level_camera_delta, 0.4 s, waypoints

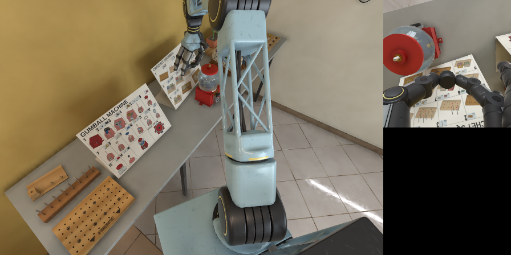R 9 609 906, 0 100 0, -78 0 -62, 25, tips 0 -25 175, 30 95 176, 0 23 177, -30 97 176. Base. Camera 919, 0 80 60, 100 0 0

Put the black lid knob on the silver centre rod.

R576506540500500500485t500509497i500500500m500487496r500500500 B500500500
